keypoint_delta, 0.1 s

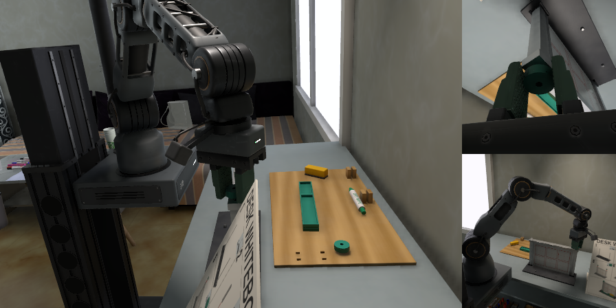R -15 235 502, 0 100 0, -85 0 53, 28. Base. Camera 446, -3 33 94, 100 9 0

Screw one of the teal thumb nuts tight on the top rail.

R501501501490500495508500504 B500500500
